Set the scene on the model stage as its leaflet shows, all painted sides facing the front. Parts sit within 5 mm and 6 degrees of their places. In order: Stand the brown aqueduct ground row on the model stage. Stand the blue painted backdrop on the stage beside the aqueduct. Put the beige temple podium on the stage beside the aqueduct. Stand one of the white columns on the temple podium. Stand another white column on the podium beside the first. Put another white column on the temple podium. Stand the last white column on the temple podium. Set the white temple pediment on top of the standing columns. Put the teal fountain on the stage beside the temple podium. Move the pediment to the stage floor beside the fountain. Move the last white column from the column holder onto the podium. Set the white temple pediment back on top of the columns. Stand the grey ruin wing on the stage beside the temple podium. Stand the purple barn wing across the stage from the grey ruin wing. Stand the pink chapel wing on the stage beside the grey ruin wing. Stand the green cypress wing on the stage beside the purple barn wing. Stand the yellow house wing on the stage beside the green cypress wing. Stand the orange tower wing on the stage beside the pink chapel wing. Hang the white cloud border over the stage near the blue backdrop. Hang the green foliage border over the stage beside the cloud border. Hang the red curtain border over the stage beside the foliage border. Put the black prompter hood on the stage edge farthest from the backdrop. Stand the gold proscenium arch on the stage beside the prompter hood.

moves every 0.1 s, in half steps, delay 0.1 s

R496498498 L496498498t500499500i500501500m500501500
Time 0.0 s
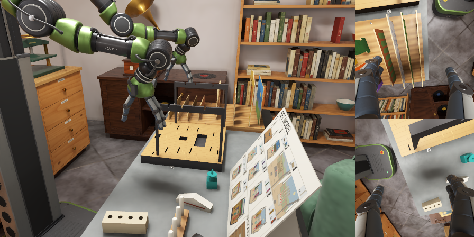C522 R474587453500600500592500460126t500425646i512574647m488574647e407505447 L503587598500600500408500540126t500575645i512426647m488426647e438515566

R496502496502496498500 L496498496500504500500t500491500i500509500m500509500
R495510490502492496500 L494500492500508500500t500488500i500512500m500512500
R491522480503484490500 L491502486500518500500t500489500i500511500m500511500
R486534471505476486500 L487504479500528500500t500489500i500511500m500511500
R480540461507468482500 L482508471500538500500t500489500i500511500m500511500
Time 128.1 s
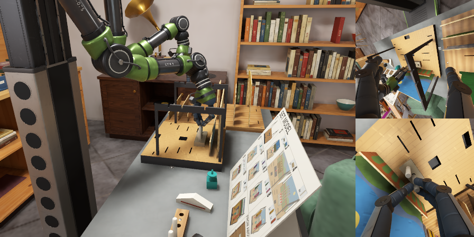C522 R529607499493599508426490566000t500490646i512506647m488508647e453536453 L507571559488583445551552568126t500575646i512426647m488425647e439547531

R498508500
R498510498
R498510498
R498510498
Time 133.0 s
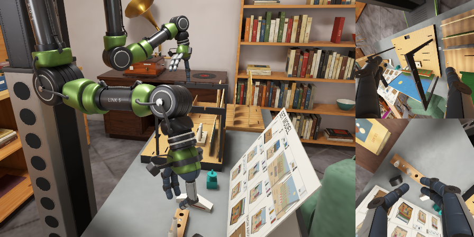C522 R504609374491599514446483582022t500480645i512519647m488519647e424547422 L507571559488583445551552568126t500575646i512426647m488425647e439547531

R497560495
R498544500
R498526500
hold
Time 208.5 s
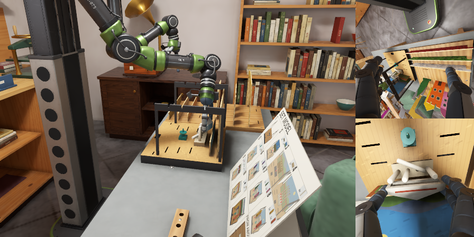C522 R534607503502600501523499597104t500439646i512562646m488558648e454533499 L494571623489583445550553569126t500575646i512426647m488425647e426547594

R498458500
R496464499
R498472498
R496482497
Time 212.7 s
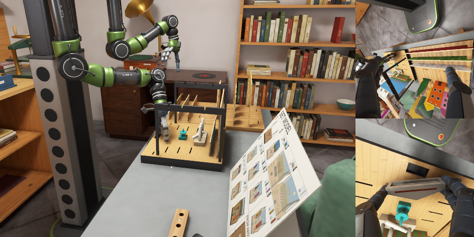C522 R489625512509600502478500598103t500439646i512562646m488557648e407547488 L494571623489583445550553569126t500575646i512426647m488425647e426547595

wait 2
Rt500507501i500491501m500497500
Rt500499500i500500501m500500501
Rt500498500i500501500m500502500
Rt500497500i500502500m500503500
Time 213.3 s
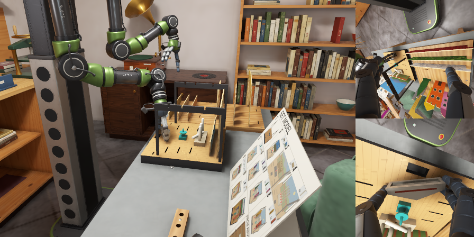C522 R489625513509600502478500598106t500438646i512564646m488558648e407547488 L494571623489583445550553569126t500575646i512426647m488425647e426547595

Rt500497500i500503500m500504500
Rt500493500i500507500m500510500
Rt500490500i500509500m500512499
Rm500510499
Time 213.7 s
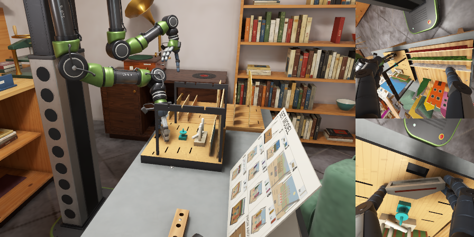C522 R489625513509600502478500598119t500431646i512570646m488566648e407547488 L494571623489583445550553569126t500575646i512426647m488425647e426547594

hold
Rm500503500
R498496498m500501500
R498490500
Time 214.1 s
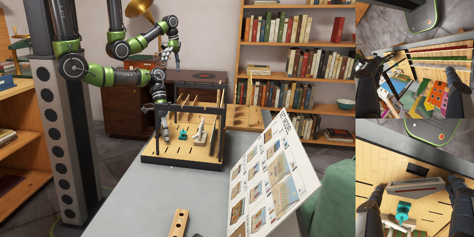C522 R489625513509600502478500598126t500425646i512574646m488574647e407547488 L494571623489583445550553569126t500575646i512426647m488425647e426547595

R498480500
R496470499
R496460499
R498448500
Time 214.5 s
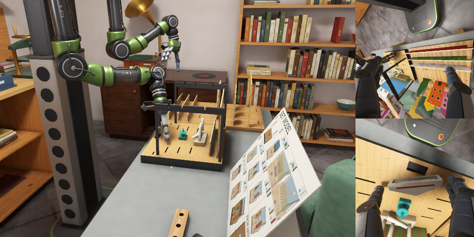C522 R489620512509600502478500598126t500425646i512574646m488574647e406547487 L494571623489583445550553569126t500575646i512426647m488425647e426547594

R498442500
R498440500
R498452500
R498470500
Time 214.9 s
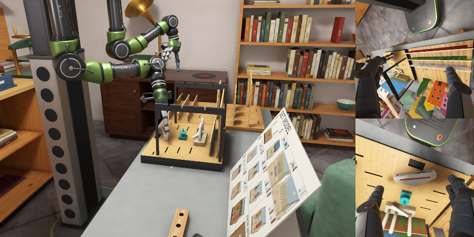C522 R489611513510600502478500598126t500425646i512574646m488574647e405547487 L494571623489583445550553569126t500575646i512426647m488425647e426547595

hold
hold
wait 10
R507496497498496500500t500504500i500495501m500496500
R519492493496490497500t500512500i500487501m500488500
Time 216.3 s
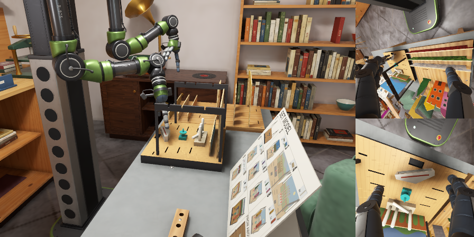C522 R489609513509600502478500598126t500425646i512574646m488574647e405547487 L494571623489583445550553569126t500575646i512426647m488425647e426547595

R538486488496480497500
R553484484494470497500t500510499i500490499m500490499
R566480482494464497500t500510499i500490499m500490499
R574478481492458497500t500511500i500490500m500489500
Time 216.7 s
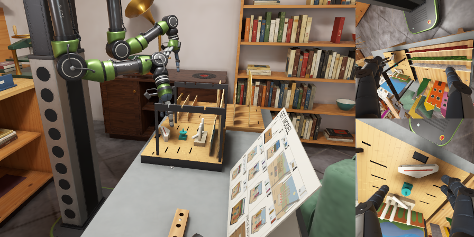C522 R496607511510599501466503594104t500439646i512560647m488560647e408547488 L494571623489583445550552569126t500575646i512426647m488425647e426547595

R580476480492456499500t500512500i500488500m500488500
R584478481490456498500t500512499i500488499m500488498
R588484484490458500500t500512494i500489495m500488494
R589490486489460502500t500512489i500488489m500487488
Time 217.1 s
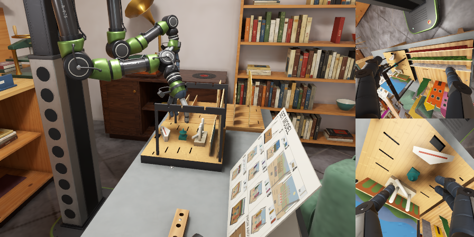C522 R510604507510599498443507582075t500453645i512546646m488545646e415547491 L494571623489583445550552569126t500575646i512426647m488425647e426547594

R582498491491464505500t500513485i500487485m500488486
R570504495493470507500t500511489i500489489m500489490
R551508498495478505500t500511494i500490494m500490495
R535506499497484504500t500510498i500490498m500490498
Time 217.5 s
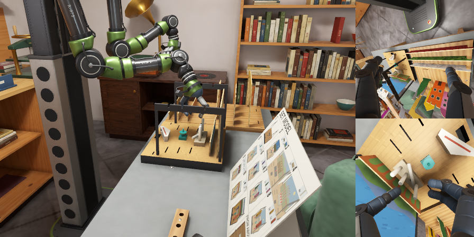C522 R524604506507600495427509568044t500469630i512530632m488530631e426545494 L494571623489583445550553569126t500575646i512426647m488425647e426547594

R518504499t500505500i500494500m500494500
R506500499500496500500t500505500i500495500m500495500
Rt500502499i500499499m500499499
Rt500509496i500494497m500494497
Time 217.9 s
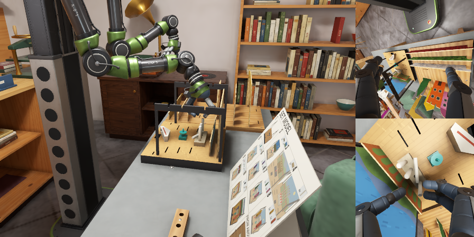C522 R528605506506600495424508564028t500477630i512522631m488522631e428544495 L494571623489583445550553569126t500575646i512426647m488425647e426547594

Rt500503499i500498499m500498499
Rt500507497i500494498m500494498
Rt500500501i500500501m500500501
R498500500t500498502i500501502m500502502
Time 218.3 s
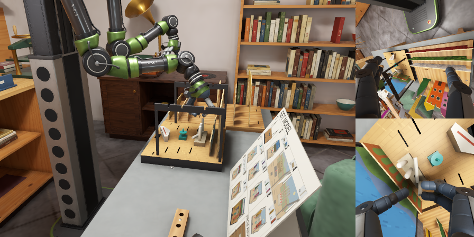C522 R528605506506600495424508564017t500483627i512517629m488517629e428544495 L494571623489583445550553569126t500575646i512426647m488425647e426547594

R496504499i500502502m500502502
R496510499
R498512500
R498514500
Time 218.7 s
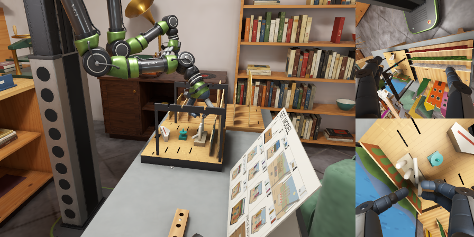C522 R527606506506600495424508564022t500480629i512519631m488519631e428544495 L494571623489583445550553569126t500575646i512426647m488425647e426547594

R500512500
R498514500
R498512498
R496512497
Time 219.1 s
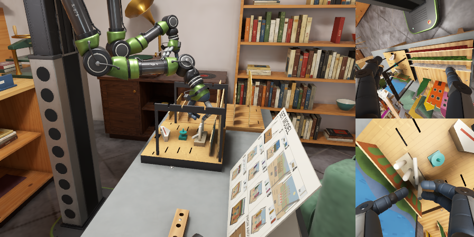C522 R528609506506600495424508564022t500480629i512519631m488519631e429544495 L494571623489583445550553569126t500575646i512426647m488425647e426547594

R496512497
R496514499
R498514500
R498512500
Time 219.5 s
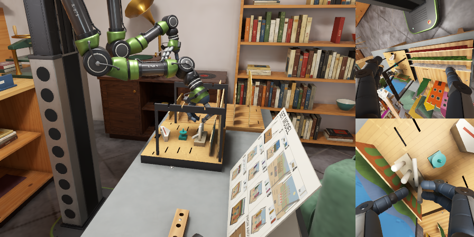C522 R527611506506600495424508564022t500480629i512519631m488519631e429544495 L494571623489583445550553569126t500575646i512426647m488425647e426547594

R498512500
R498514498
R498514498
R498512498
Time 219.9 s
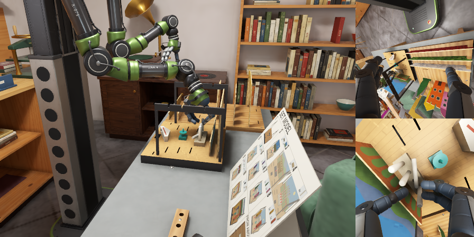C522 R527613506506600495424508564022t500480629i512519631m488519631e429544495 L494571623489583445550553569126t500575646i512426647m488425647e426547594

R498512500
R498512500
R498514500
R498512500
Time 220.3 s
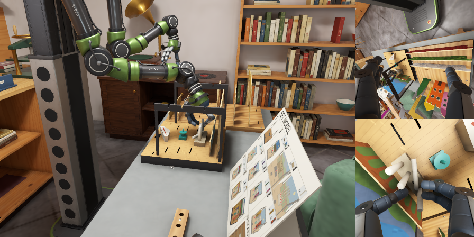C522 R527616506506600495424508564022t500480629i512519631m488519631e430544495 L494571623489583445550553569126t500575646i512426647m488425647e426547594

R498514500
R498512500
R498512500
R498512498
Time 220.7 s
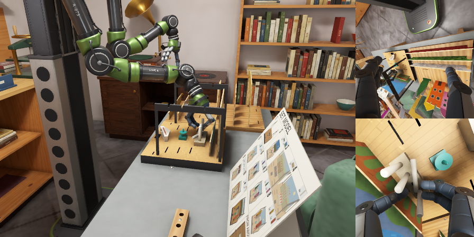C522 R527618506506600495424508564022t500480629i512519631m488519631e430544495 L494571623489583445550553569126t500575646i512426647m488425647e426547594

R498512498
R498512498
R498512500
R498514500
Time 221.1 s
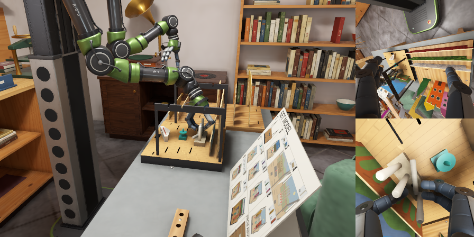C522 R527621506506600495424508564022t500480629i512519631m488519631e431543495 L494571623489583445550553569126t500575646i512426647m488425647e426547594

R498514500
R498514500
R496514499
hold
